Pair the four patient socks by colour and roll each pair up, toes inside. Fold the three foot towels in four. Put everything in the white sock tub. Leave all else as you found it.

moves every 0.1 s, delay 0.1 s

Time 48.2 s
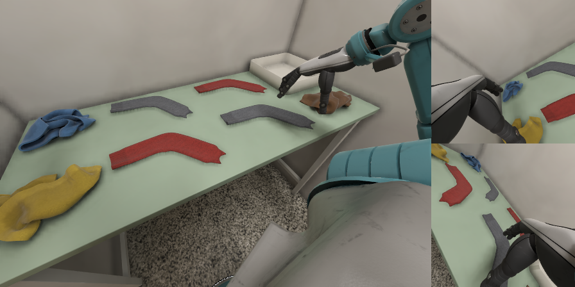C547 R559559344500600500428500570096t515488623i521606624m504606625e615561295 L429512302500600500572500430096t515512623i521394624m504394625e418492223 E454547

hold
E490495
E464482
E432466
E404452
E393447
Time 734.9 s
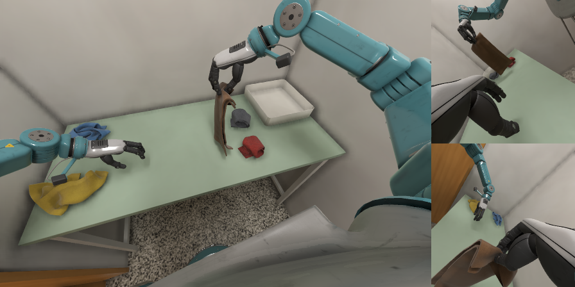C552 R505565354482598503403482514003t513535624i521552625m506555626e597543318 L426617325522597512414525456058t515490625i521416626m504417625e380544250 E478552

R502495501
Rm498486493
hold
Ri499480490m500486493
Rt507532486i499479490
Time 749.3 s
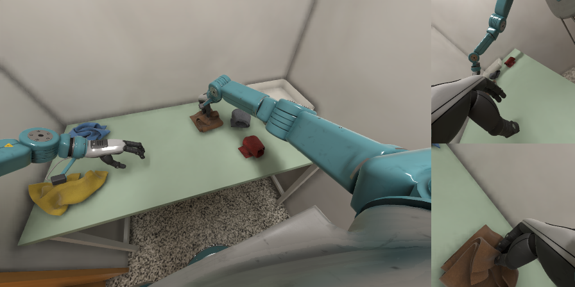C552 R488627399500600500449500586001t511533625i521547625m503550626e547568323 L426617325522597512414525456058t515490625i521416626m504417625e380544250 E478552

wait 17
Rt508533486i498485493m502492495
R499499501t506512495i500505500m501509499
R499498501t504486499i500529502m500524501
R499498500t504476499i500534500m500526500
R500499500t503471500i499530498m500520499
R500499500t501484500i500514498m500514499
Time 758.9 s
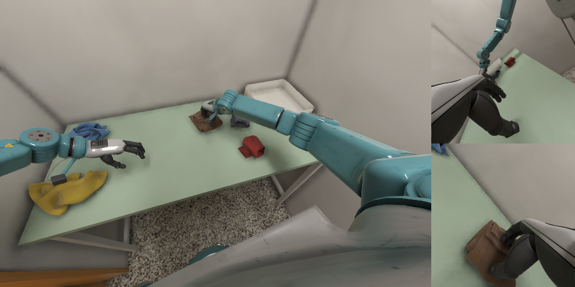C552 R492631391493599510448488584064t515509624i521588624m505588624e564575320 L426617325522597512414525456058t515490625i521416626m504417625e380544250 E478552

R499501502498499499500t500497500i500501501m499505501
R498500502498500498500t501521501i500483502m499491502
R498500502498500498500t501536498i500473500m499484501
R499500502498500499500t500502500i500494501m500496501
R499502503498500499500t499496500i500499500m500500501
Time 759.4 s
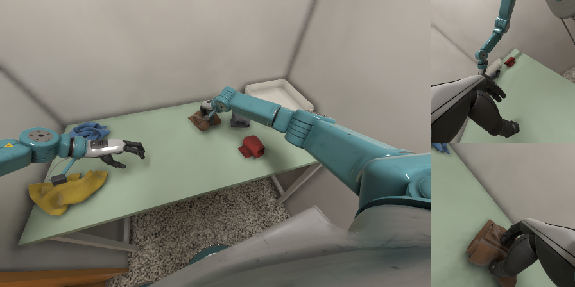C552 R491631392495600507447491584043t516523624i521578625m504584625e561574321 L426617325522597512414525456058t515490625i521416626m504417625e380544250 E478552

R497502505498500498500t500505499i500492499m500495500 L500500500
R496501506498500498500t501521497i500485498m500490499
R496501506498500499500t501514498i500490499m500494499
R497502505t500504500i500495500m500497500
R497502505499500499500t500499501m500498501
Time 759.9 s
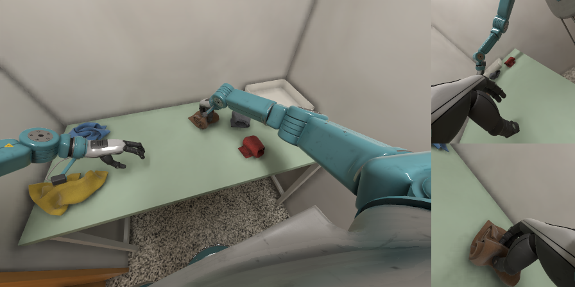C552 R489631395497600504447495584030t516529622i521571624m504577624e556572322 L426617325522597512414525456058t515490625i521416626m504417625e380544250 E478552

R497502505499500499500t500498501
hold
Rt500499500
hold
Ri500501501
Rt500500501
Rt500499501
R500500500
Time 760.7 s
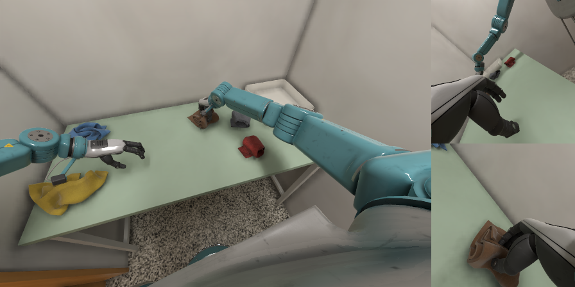C552 R488631396498600503446496584032t515524624i521569625m505575625e552571323 L426617325522597512414525456058t515490625i521416626m504417625e380544250 E478552

R501497500t500501499m500500501
R501493499
R501489499t500501500
R501486499
R501484498
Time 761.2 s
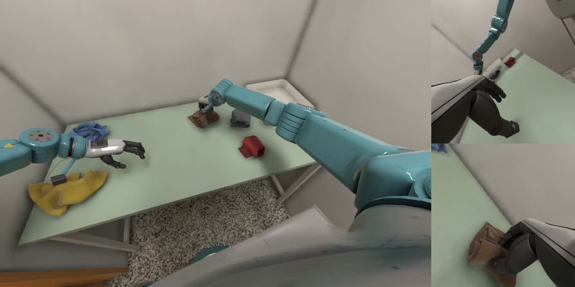C552 R489627396498600503446496584033t515524624i521570625m505575626e554570323 L426617325522597512414525456058t515490625i521416626m504417625e380544250 E478552

R502483497501500501500i500499500
R503483497502500501500t500493500i500506500m500501500
R504484496502501502500t500488500i500512500m500507500
R503484495503500502500t500486500i500514500m500510500
R504485494504500503500
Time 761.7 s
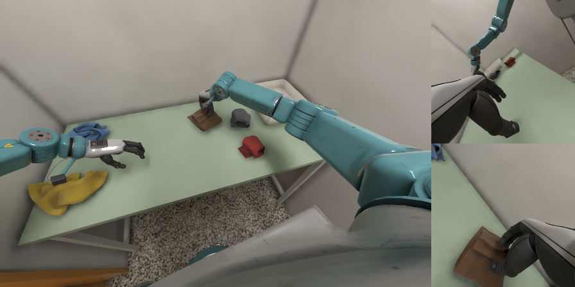C552 R490618394496600506447493585047t515516624i521578626m504579626e560569324 L426617325522597512414525456058t515490625i521416626m504417625e380544250 E478552

R505486494505500503500
R505487494505500503500
R504488494505500503500e517499498
R503491495504500503500e514499498
R502494496503500502500e510500498
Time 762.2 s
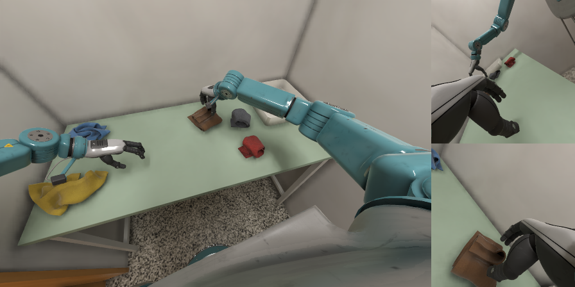C552 R492611391491598515448482583060t515509624i521584625m504585626e569569322 L426617325522597512414525456058t515490625i521416626m504417625e380544250 E478552

hold
hold
R500500500500500500500
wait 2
R502503500502500502500t500507500i500495500m500494500
R504506499505499503500t500512500i500489500m500488500
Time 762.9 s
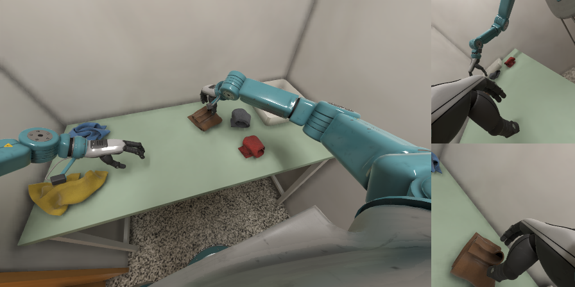C552 R493610390489598517448480583060t515509624i521584625m504585626e572569322 L426617325522597512414525456058t515490625i521416626m504417625e380544250 E478552

R506510499508497505500t500512500i500488500m500488500
R508512499510496507500t500503500i500498500m500499500
R508514499511496508500t501513498i500492499m500496499
R507514499512496509500t500502500i500496500
R504514499512497509500t501507499i500493499m500495499
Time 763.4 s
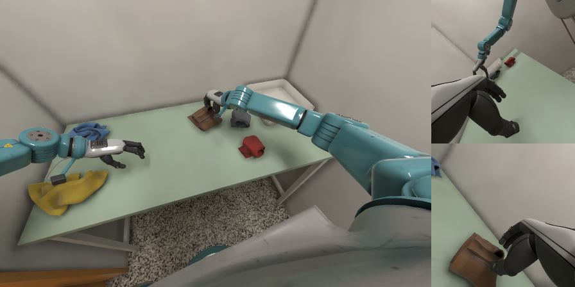C552 R495615391479593530447463576037t515522624i521574625m504574626e579575317 L426617325522597512414525456058t515490625i521416626m504417625e380544250 E478552

R503514499511498508500t501516495i500487497m500492498
R500514501510498507500t500498500i500501500m500500501
R498513503510498507500
R496511506509499507500
R494510508507499506500
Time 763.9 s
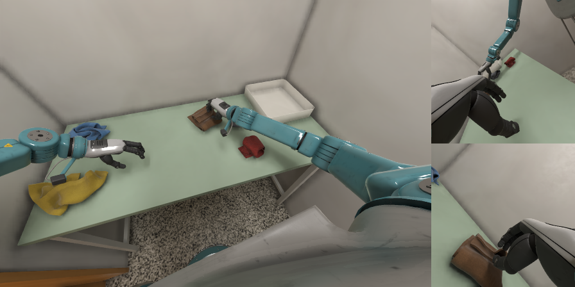C552 R496621392464581547451441564025t516528623i521567625m504569625e579587307 L426617325522597512414525456058t515490625i521416626m504417625e380544250 E478552

R494507507505500504500
R496505505503500502500
R498503502502500501500
hold
hold
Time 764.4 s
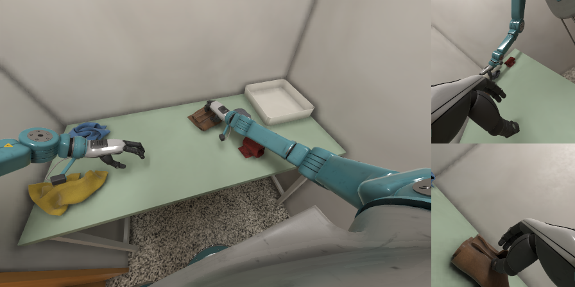C552 R493624395459574553454433559031t515524624i521570625m504570626e572593303 L426617325522597512414525456058t515490625i521416626m504417625e380544250 E478552

hold
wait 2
R501500501t500495500i500504500m500504499
R502501502500499500500
R504502504501498501500
R505502505501497501500m500501500
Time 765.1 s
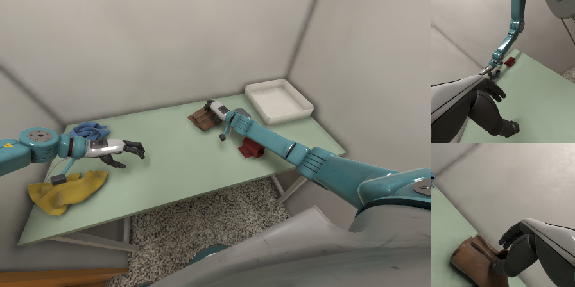C552 R494625395458574553454433558038t515520624i521573625m504574625e572593303 L426617325522597512414525456058t515490625i521416626m504417625e380544250 E478552

R505502506501497501500i500501500
R504502507501498501500
R501503506501498501500
R499502506501498501500
R498502506
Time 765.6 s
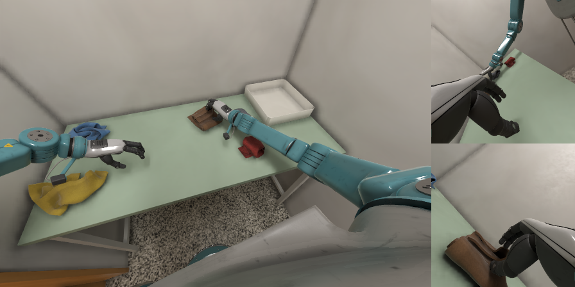C552 R495626398454572552453431555040t515519624i521574625m504574625e572591306 L426617325522597512414525456058t515490625i521416626m504417625e380544250 E478552

R498502507501499501500
R498502507
R497502506
R497501505t500500501
R498501503
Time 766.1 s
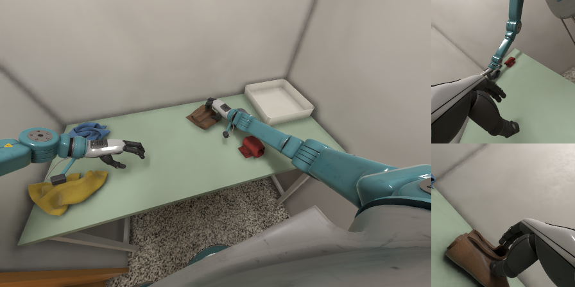C552 R494626402453571552453430553040t515519624i521574625m504574625e568590308 L426617325522597512414525456058t515490625i521416626m504417625e380544250 E478552

hold
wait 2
Rt499499500 L500499500
R500499501
Re505505502 Le497502499
Re510510503 Le495504498
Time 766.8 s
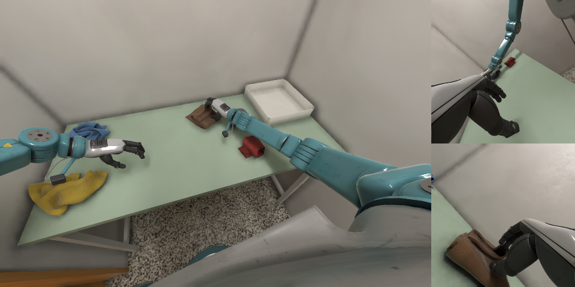C552 R494626402453571552453430553040t515520625i521574625m504574625e567589309 L426617325522597512414525457058t515490625i521416626m504417625e380544250 E478552

R500500500e513513504 Le494505498
Re513512505 Le494504498
Re514512506 L500498500e493505498
Re514513508 Le493506498
Re514513508 Le493507498
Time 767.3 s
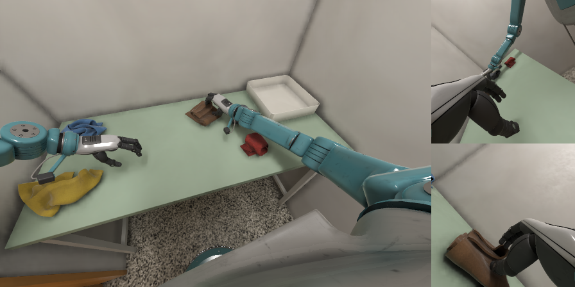C552 R494619398453571553453430554040t515520625i521574625m504574625e573588306 L426609321522597512413525457058t515490625i521416626m504417625e376539246 E478552

Rt501499499e513512508 Le493507498
Re512511509 Le494508498
Re511511509 L500500500e494508498
Re509510508 L500501500e495508499
R499501500e507509507 Le496507499
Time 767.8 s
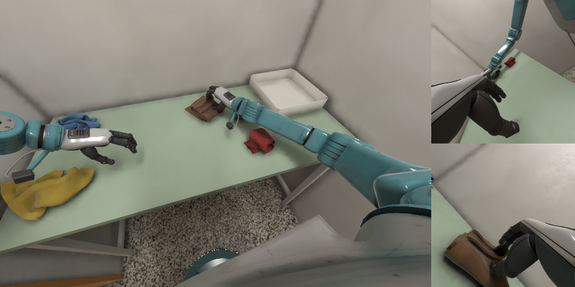C552 R497608394453571552453430553040t515519624i521574625m504574625e583583308 L430598316522597512414525456058t515490625i521416626m504417625e378532239 E478552

Re505507506 Le497506499
Rt500499501 L500501500
R500501500e502503502 Le499503500
hold
hold
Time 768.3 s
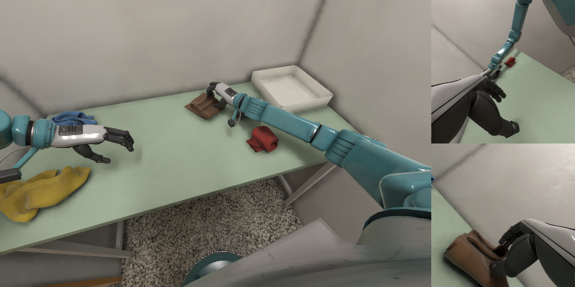C551 R498602393452571552452430553040t515519624i521574625m504574625e588580309 L432593314522597512414525455058t515490625i521416626m504417625e379529236 E478552

hold
hold
hold
R500500501500499500500t500498500i500501500m500502500
R500499502501499500500t500491500i500507500m500507500
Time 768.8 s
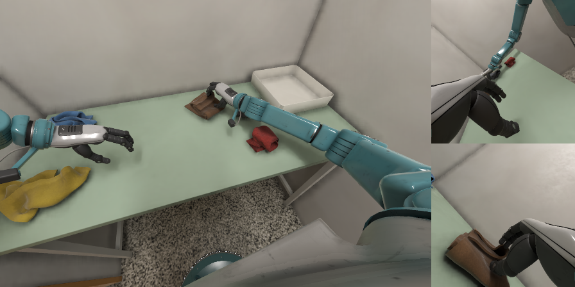C552 R499601390453571552453430553040t515519624i521574625m504574625e588579305 L432591312522597512414525456058t515490625i521416626m504417625e378528234 E478552

R500497504501499501500t500486500i500510500m500510500
R500497504501499501500t500487499
R499496505501498500500t499489499
R499497506
R499497506500499501500
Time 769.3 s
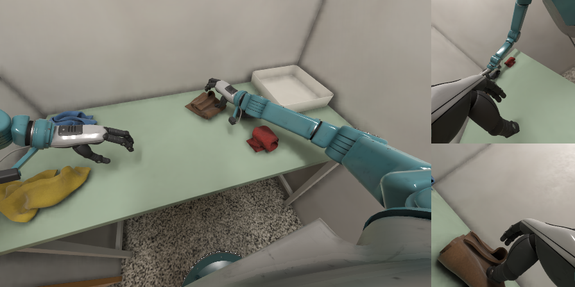C552 R499599392451570552452428550063t516506624i521584625m504584625e588578307 L432591312522597512414525456058t515490625i521416626m504417625e378528234 E478552

R499499506500499501500t499498500
R498500507
R497500507500499500500t499501500
R496500508t500502500
R496501508501499500500t500503501
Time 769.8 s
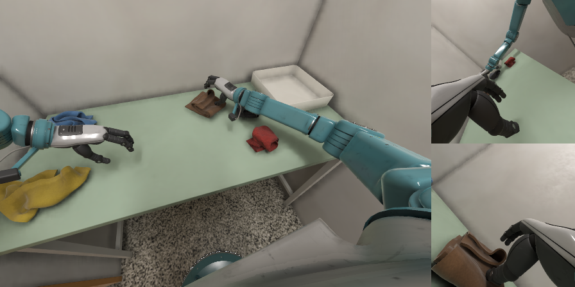C552 R498598395450570551451428550065t515505624i521584625m504584625e586575309 L432591312522597512414525456058t515490625i521416626m504417625e378528234 E478552

R496501507t500503501
R496501506500499500500t500503501
R496500504
R496500503
R496500500t500501500
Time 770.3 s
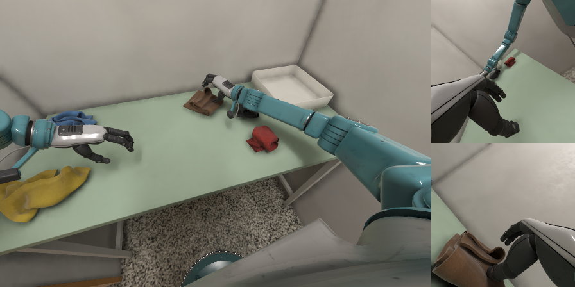C552 R496599398449569551451428549060t515509625i521584625m504584625e583574312 L432591312522597512414525456058t515490625i521416626m504417625e378528234 E478552

R496499499500499500500
R496499498
R495498498
R494497497t500500499
R494496497
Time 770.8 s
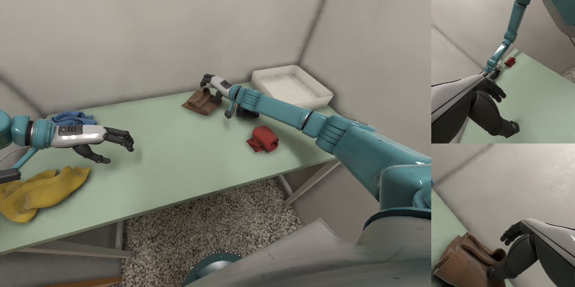C552 R493598397448569550450428548060t515510625i521584625m504584625e582573312 L432591312522597512414525456058t515490625i521416626m504417625e378528234 E478552

R494497497500499500500
R494497497
R495498497
R497498497
hold
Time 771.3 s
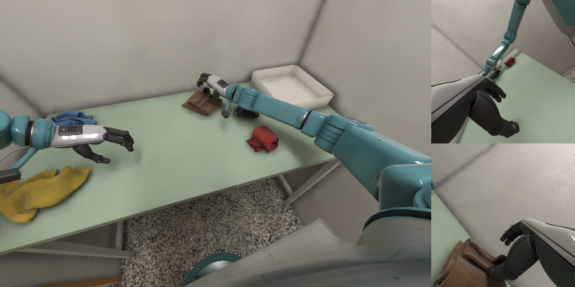C552 R490596396448569550450428548060t515510624i521584625m504584625e581573313 L432592312522597512414525456058t515490625i521416626m504417625e378528234 E478552

R500500500
hold
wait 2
Rt500495500i500505500m500505500 L503500502500499499500t500495500i500505500m500505500
Rt500490500i500510500m500510500 L505500505501498498500
R500499500500499500500 L509500508502497497500i500505500m500505500
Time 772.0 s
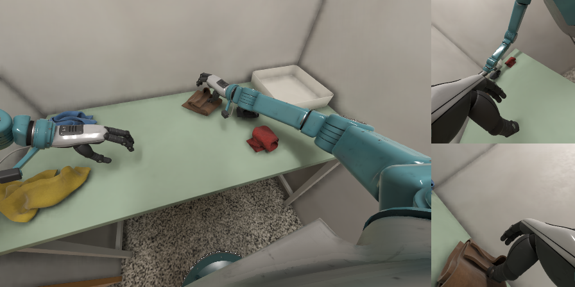C552 R490596395448569550450428548065t515507624i521587625m504587625e581573313 L433591312523596512414526455054t515488625i521419626m504419625e378528235 E478552

L512500511502496497500t500496500i500505500m500505500
R501499500 L514500513502494496500t500496500i500505500m500505500
R501499500500499500500 L515500515503494495500t500496500i500506500m500505500
L515501515503494496500t500496500i500506500m500505500
R500499500500499499500 L515501515503495496500t500495500i500506500m500505500
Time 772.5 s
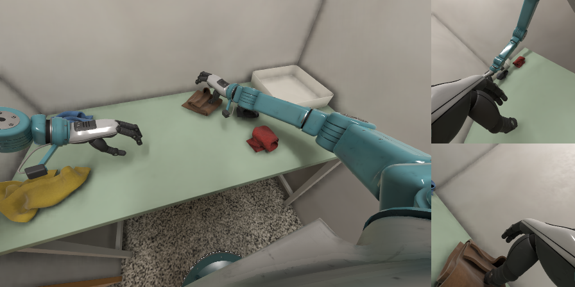C552 R490596395447569549449428547079t515500624i521594625m504594625e581572313 L440591319528594519421534449040t515482625i521427626m504427625e380530238 E478552

R501499500 L516500515503495496500t500495500i500506500m500505500
R501499500499498500500 L515500515503495496500t500495500i500506500m500505500
R500499500 L515500515503494496500t500495500i500506500m500505500
R500499500500499500500 L515501515503494496500t499495500i500506500m500505500
R500500500500499499500 L515500515503495496500t499494500i500506500m500505500
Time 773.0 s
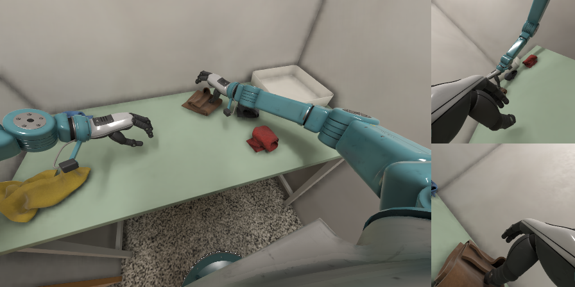C552 R490595395446570547448429547079t515500624i521594625m504594625e582570314 L448592327533591526429542444024t516474625i521437626m504435625e382533243 E478552

R500499500 L515500515503496497500t500494499i500506499m500505500
R501499500500498500500 L515500516503495497500t500494499i500507499m500505500
R501499500 L515500516503495497500t500495500i500506500m500505500
R501499500500499500500 L515500516503495497500m500505500
R500500500500499500500 L515501515503496497500t500496500i500505500m500505500
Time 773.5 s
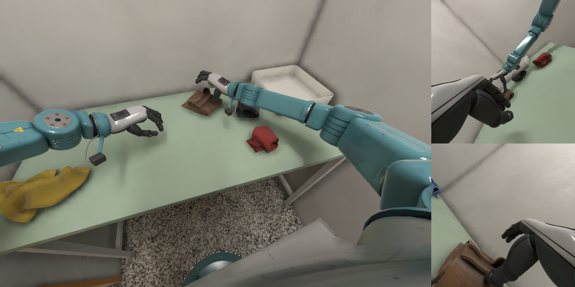C552 R491595395446570546446429545079t515500624i521594625m504594625e582568315 L456591336535587534436549440007t515466624i521446626m504443625e386537249 E478552

R500500500500498500500 L515501515502496497500t500495500m500505500
L514500516502496497500t500495500m500505500
R500499500500499500500 L515500516502496498500t500495500i500501500m500503500
R500500500499498500500 L515500516502496498500t500495500
L515500516502496498500t501492498i500506498m500503499
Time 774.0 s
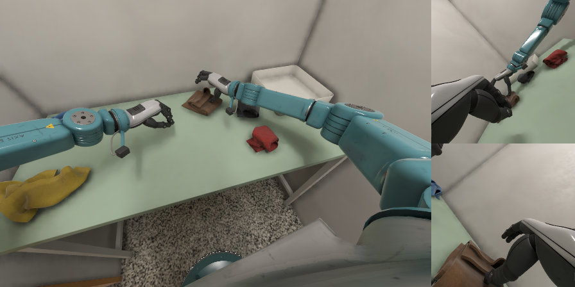C552 R490595395445570545445429544079t515500624i521594625m504594625e582567316 L464591344537584539443554438000t515461625i521449626m504449625e391541256 E478552

R501500500500499500500 L514500516502496498500t502485494i499511495m500505497
R500500499500498500500 L515500517502497499500
L516501518502497499500t501490496i499507497m500502499
R500500500500498500500 L517502519503496498500t501496499i500503499m500500501
R500500500500498500500 L517502520503496498500t500499499i500502499m500499500
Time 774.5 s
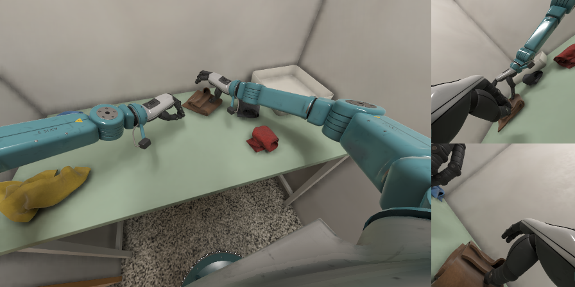C552 R491595395443571542444429543079t515500624i521594625m504594625e582565316 L472592354537582544449557436000t515457624i521449625m504451624e399544263 E478552

R501499500500498500500 L517502520502496499500
R501500500500498500500 L518502521502496499500
R501500500500498500500 L518503521502497499500
R499500499500497500500 L517504521502497499500
L516504520502497499500
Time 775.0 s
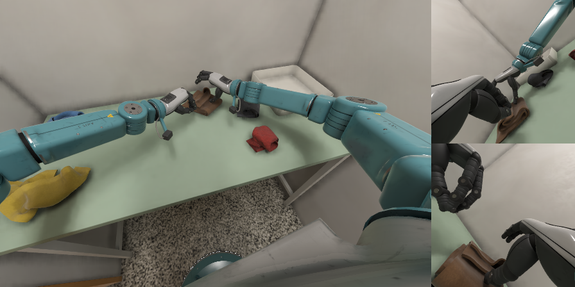C552 R491595395442570540442429540079t515500624i521594625m504594625e582563317 L481593365536579550454561435000t514459624i522449625m504450624e410549270 E478552

R500500500500498500500 L516505518502497499500
R501501500500498500500 L515504517502497499500
R500500500500498500500 L514505516501497499500
R500500500500498500500 L512506514501498499500
R500500500 L509506512
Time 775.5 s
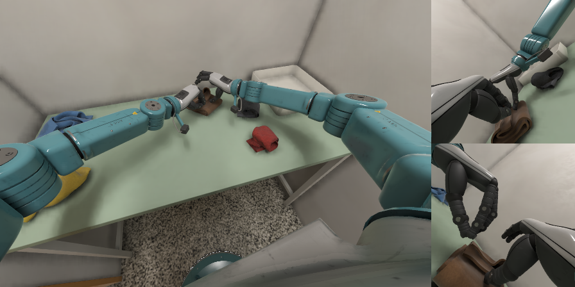C552 R491595394440570538441429538079t515500624i521594625m504594625e582562318 L489595374535577553459563435000t514459624i522449625m504450624e424555274 E478552

L507507510501499500500
R499500499500499500500 L505508507501499500500
R499502500 L503511504
R499505500 L502514502
R500505500 L501514501
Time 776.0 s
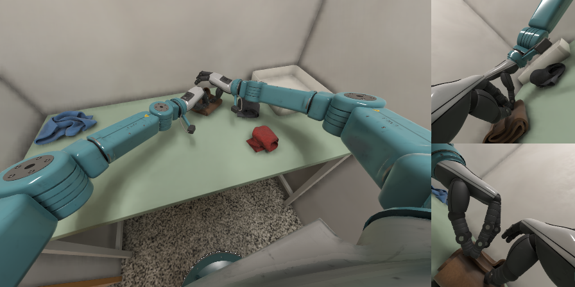C552 R490595394440571537440429537079t515500624i521594625m504594625e581561318 L492600378534577554460564435000t514459624i522449625m504450624e433562275 E478552

R500504500 L500511500
L500506500t501492498i499508498m500503500
R500501500 Lt503481492i498516493m501507497
Lt504470485i497523488m501510495
Lt505470485i497523488m501509495
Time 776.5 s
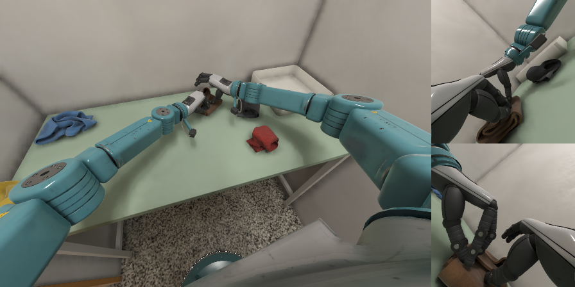C552 R490597394440570537440429537079t515500624i521594625m504594625e581562318 L492604378534577554460564435000t514457623i521451625m504452624e436566274 E478552

hold
Li497522489m500509495
hold
hold
L500501501
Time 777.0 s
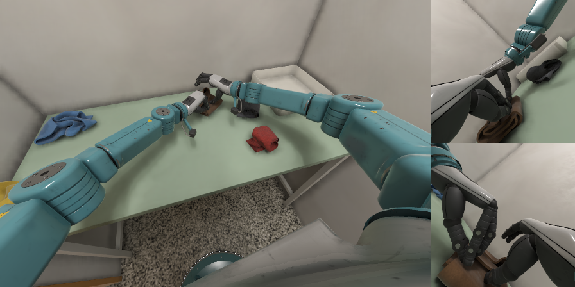C552 R490597394440571537440429537079t515500624i521594625m504594625e581562318 L492604378534577554460564435000t515457623i522452625m508452625e436566274 E478552

hold
L501501501
L501501501
hold
L501501500
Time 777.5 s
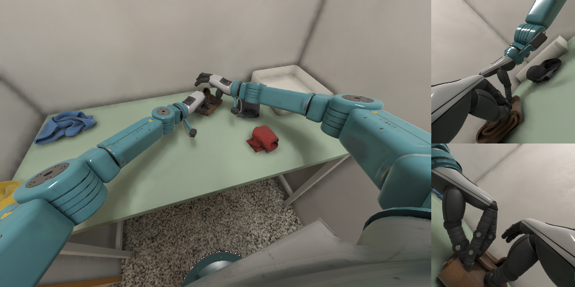C552 R490597394440571537440429537079t515500624i521594625m504594625e581562318 L492604379534577555460564435000t515457623i522452625m508452625e438566274 E478552

L501501501
L501502501
hold
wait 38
R500500501
R499501501 L500501500
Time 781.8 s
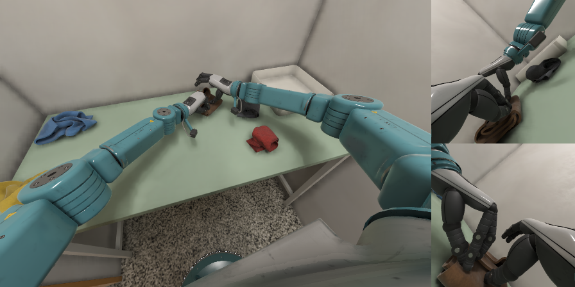C552 R490597394440571537440429537079t515500624i521594625m504594625e581562318 L493605379534577554460564435000t515457623i522452625m508452625e439567274 E478552

R499501501 L500502500
R498501501 L500503500
R498501502 L500503500
R498501502500501500500
L500502501
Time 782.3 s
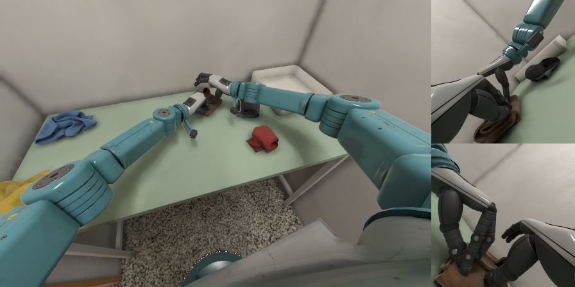C552 R490597395440571537440429537079t515500624i521594625m504594625e579562318 L493606379534577555460564435000t515457623i522452625m508452625e440567274 E478552

hold
R499501500 L500501500
Rt501499500
Rt501499501
hold
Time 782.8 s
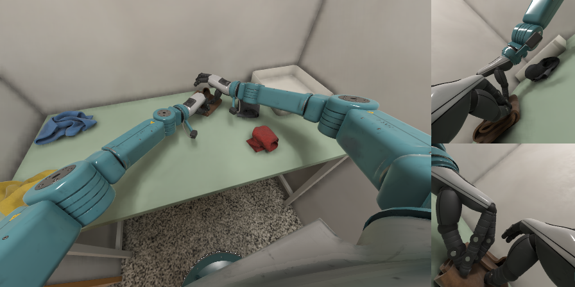C552 R489597395440571538440429538080t515499624i521594625m504594625e579563318 L493606379534577555460564435000t515457623i522452625m508452625e440568274 E478552

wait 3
R499500501
R498500502
R497500502
R496500503t500500499
R495501503
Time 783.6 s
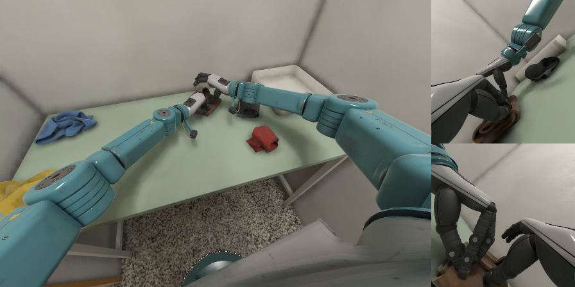C552 R489597396440571538440429538080t515499625i521594625m504594625e578563319 L493606379534577555460564435000t515457623i522452625m508452625e440568274 E478552

R494501503
R494500503
R495500504
R495500504
R494500504500499500500
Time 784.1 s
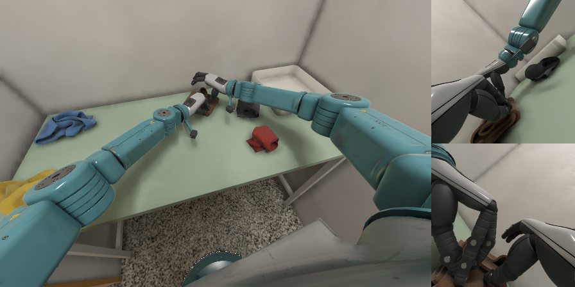C552 R486597397440571538440429538080t516499624i521594625m504594625e575562320 L493606379534577555460564435000t515457623i522452625m508452625e440568274 E478552

R494500504t499501500
R494500503
R495499502
R496499503
R496499502
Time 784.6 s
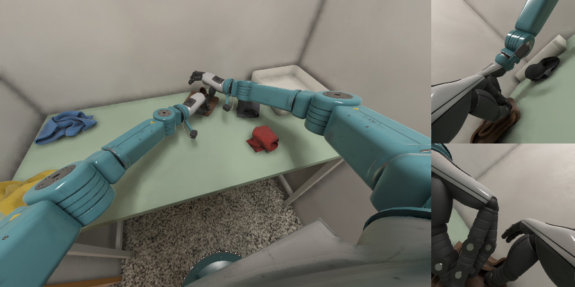C552 R483597399440571537440429537080t515499624i521594625m504594625e570562321 L493606379534577555460564435000t515457623i522452625m508452625e440568274 E478552

R497500501
hold
hold
Rt500501501
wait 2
Rt501500500
hold
R499499500
R499498500
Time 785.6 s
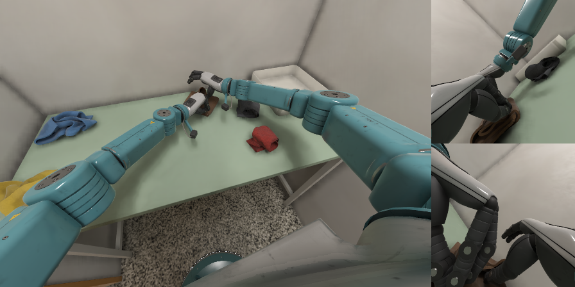C552 R482597400440571537440429537079t515500625i521594625m504594625e569562321 L493606379534577555460564435000t515457623i522452625m508452625e440568274 E478552

R498497500
R498496501
R497494501
R496493501500501499500
R496493500
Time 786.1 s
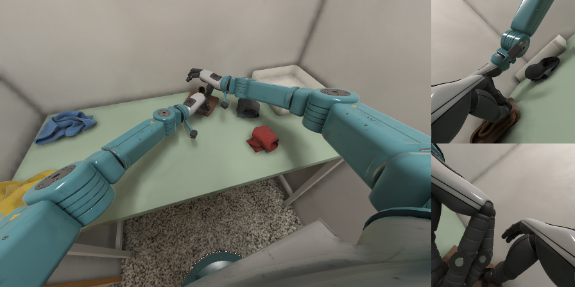C552 R481595400440571537440429537080t515499625i521594625m504594625e569560321 L493606379534577555460564435000t515457623i522452625m508452625e440568274 E478552

R496493501500500500500
R496493502
R495493502
R496493501
R496494502
